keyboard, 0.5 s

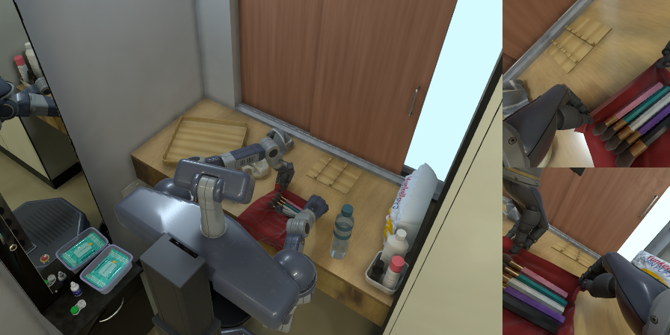R 230 1386 1123, 18 86 48, 52 -50 70, 0, tips 16 52 122, 23 51 126, 4 48 126, -12 47 121, -28 49 109. L 116 1414 1253, -15 94 -30, -75 -30 -59, 0, tips 14 -41 126, 17 -53 126, 4 -48 126, -13 -47 122, -28 -49 109. Base. Camera 2235, -1 72 70, 100 1 0

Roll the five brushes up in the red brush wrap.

-
